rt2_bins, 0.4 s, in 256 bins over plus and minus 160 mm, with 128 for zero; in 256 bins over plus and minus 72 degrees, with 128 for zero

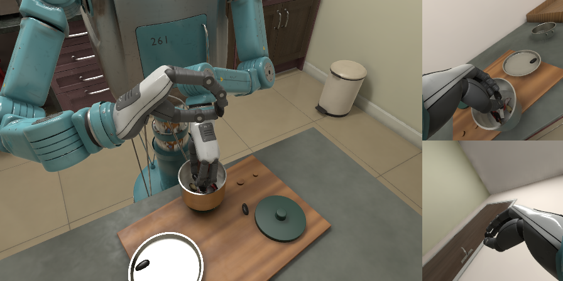R 529 -97 379, 31 87 -39, 7 39 92, 13, tips 15 34 124, 23 61 125, 6 61 125. L 442 -88 108, 0 -21 -98, -100 0 0, 21, tips 15 -27 124, 24 -63 126, 6 -64 126. Base. Camera 818 -258 633, -62 34 -70, 47 88 0

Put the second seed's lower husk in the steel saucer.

0 128 128 128 128 128 128 255 128 128 128 128 128 128 128 128 128 130 126 141 128 128 126 239 128 128 128 128 128 128 128 128 128 128 128 128
